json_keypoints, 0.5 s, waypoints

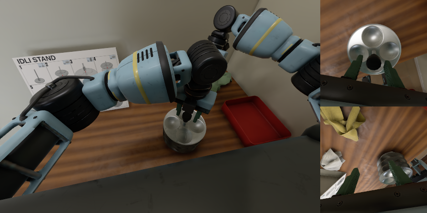R 545 -265 205, -23 33 -92, -81 -59 -1, 70. L 368 -152 195, 0 0 -100, -61 -79 -1, 50. Base. Camera 156 -14 562, 58 -12 -80, -20 -98 0
{"right": {"points": [572.5, -304.4, 314.4, 581.1, -238.2, 205.0, 508.5, -291.7, 204.1]}, "left": {"points": [368.0, -152.9, 314.6, 347.0, -180.3, 194.4, 390.0, -124.5, 194.8]}, "base": [0.0, 0.0, 0.000]}

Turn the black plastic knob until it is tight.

{"right": {"points": [572.5, -304.9, 314.4, 580.8, -238.8, 204.9, 508.7, -292.0, 204.0]}, "left": {"points": [367.0, -153.2, 314.5, 379.3, -186.5, 194.6, 356.7, -119.8, 194.4]}, "base": [-0.2, 0.1, 0.000]}
